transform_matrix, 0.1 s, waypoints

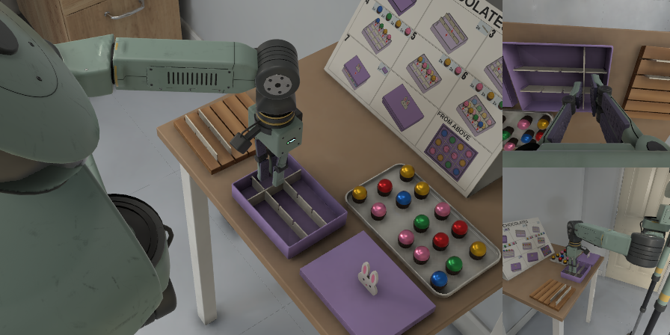R 599 185 59, 0 0 -100, -4 100 0, 14. Base. Camera 99 -472 1054, 36 53 -76, 82 -57 0
matrix: -0.999 -0.042 -0.001 0.599 -0.042 0.999 -0.004 0.185 0.001 -0.004 -1.000 0.059; gripper: 0.014
base: 0.000 0.000 0.000

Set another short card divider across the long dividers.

matrix: -0.880 -0.476 0.002 0.594 -0.476 0.880 -0.003 0.236 0.000 -0.003 -1.000 0.074
base: -0.001 0.000 0.000
